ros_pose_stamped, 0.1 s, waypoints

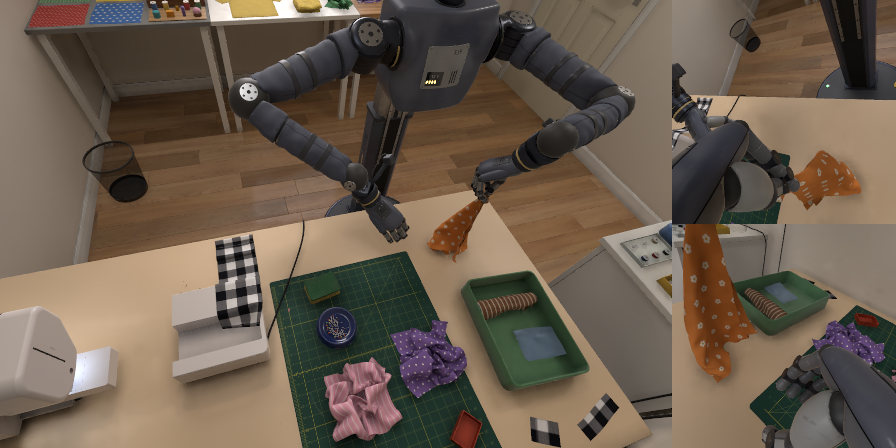R 397 -189 902, -17 39 -90, 92 39 0, 40, tips 15 20 124, 21 75 126, 4 74 126, -12 75 122, -28 77 109. L 445 28 1044, 18 17 -97, 71 66 25, 0, tips 11 -49 123, 21 -43 123, 3 -57 128, -13 -47 121, -28 -49 110. Base. Camera 874 -573 1677, -54 23 -81, 28 96 8
right_pose: {position: {x: 0.3970, y: -0.1893, z: 0.9023}, orientation: {x: -0.537, y: -0.814, z: -0.120, w: 0.183}}
right_gripper: {position: 0.0397}
right_thumb: {thumb_x: 0.0152, thumb_y: 0.0197, thumb_z: 0.1244}
right_index: {index_x: 0.0209, index_y: 0.0745, index_z: 0.1260}
right_middle: {middle_x: 0.0044, middle_y: 0.0741, middle_z: 0.1257}
right_ring: {ring_x: -0.0123, ring_y: 0.0751, ring_z: 0.1219}
right_little: {little_x: -0.0276, little_y: 0.0769, little_z: 0.1094}
left_pose: {position: {x: 0.4447, y: 0.0280, z: 1.0442}, orientation: {x: 0.394, y: 0.911, z: 0.116, w: 0.049}}
left_gripper: {position: 0.0000}
left_thumb: {thumb_x: 0.0109, thumb_y: -0.0490, thumb_z: 0.1227}
left_index: {index_x: 0.0205, index_y: -0.0426, index_z: 0.1228}
left_middle: {middle_x: 0.0033, middle_y: -0.0573, middle_z: 0.1284}
left_ring: {ring_x: -0.0126, ring_y: -0.0473, ring_z: 0.1212}
left_little: {little_x: -0.0279, little_y: -0.0487, little_z: 0.1095}
base: {forward: 0.0000, left: 0.0000, turn_left: 0.000}

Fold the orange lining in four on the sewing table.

right_pose: {position: {x: 0.3966, y: -0.1892, z: 0.9028}, orientation: {x: -0.540, y: -0.811, z: -0.125, w: 0.185}}
right_gripper: {position: 0.0393}
right_thumb: {thumb_x: 0.0153, thumb_y: 0.0194, thumb_z: 0.1244}
right_middle: {middle_x: 0.0044, middle_y: 0.0742, middle_z: 0.1257}
right_little: {little_x: -0.0276, little_y: 0.0771, little_z: 0.1094}
left_pose: {position: {x: 0.4381, y: 0.0353, z: 1.0384}, orientation: {x: 0.394, y: 0.910, z: 0.120, w: 0.053}}
left_thumb: {thumb_x: 0.0179, thumb_y: -0.0725, thumb_z: 0.1110}
left_index: {index_x: 0.0186, index_y: -0.0325, index_z: 0.1170}
left_middle: {middle_x: 0.0048, middle_y: -0.0418, middle_z: 0.1209}
left_ring: {ring_x: -0.0125, ring_y: -0.0480, ring_z: 0.1211}
left_little: {little_x: -0.0278, little_y: -0.0487, little_z: 0.1095}
base: {forward: -0.0001, left: 0.0000, turn_left: 0.001}
